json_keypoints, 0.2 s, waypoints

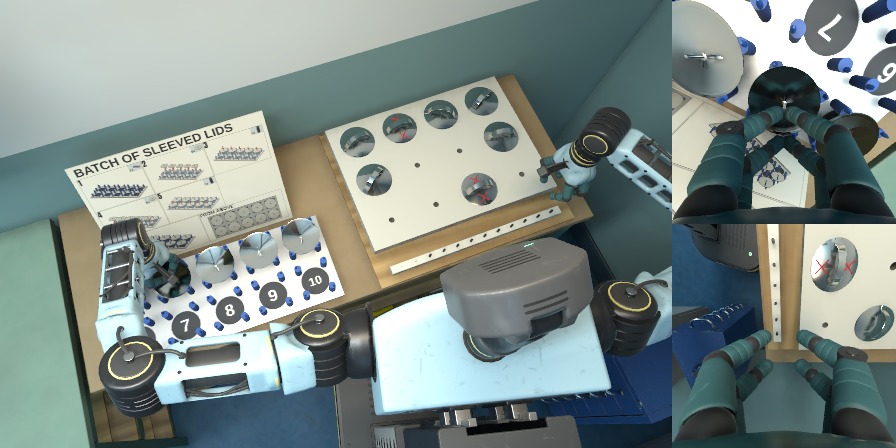R 401 -301 1007, 0 0 -100, 97 26 0, 25, tips 19 -21 131, 19 21 131, -19 20 131, -19 -21 131. L 320 586 900, 0 0 -100, -71 71 0, 0, tips 19 8 131, 19 -8 131, -19 -5 130, -19 5 130. Base. Camera -45 227 2057, 36 -3 -93, -10 -100 0
{"right": {"points": [400.2, -300.7, 1127.1, 378.8, -306.8, 1007.0, 422.4, -295.2, 1007.2], "thumb": [18.8, -20.5, 131.4], "index": [18.6, 20.8, 131.2], "middle": [-18.6, 19.9, 130.6], "ring": [-18.6, -20.6, 130.9]}, "left": {"points": [320.2, 586.3, 1019.8, 313.3, 592.8, 899.7, 327.4, 578.7, 899.8], "thumb": [18.7, 8.1, 130.5], "index": [18.6, -7.8, 130.9], "middle": [-18.6, -5.5, 129.9], "ring": [-18.6, 5.2, 130.0]}, "base": [0.0, 0.0, 0.000]}

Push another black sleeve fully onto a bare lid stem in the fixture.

{"right": {"points": [400.2, -300.6, 1127.1, 378.7, -306.6, 1007.1, 422.5, -295.0, 1007.2], "index": [18.6, 21.1, 131.2], "middle": [-18.6, 20.0, 130.7], "ring": [-18.6, -20.7, 131.7]}, "left": {"points": [320.1, 586.8, 1014.0, 313.2, 593.5, 894.0, 327.3, 579.4, 894.0], "thumb": [18.7, -13.9, 118.5], "index": [18.6, 25.2, 107.9], "middle": [-18.6, 24.6, 108.9], "ring": [-18.6, -24.8, 109.0]}, "base": [0.1, -0.1, 0.000]}
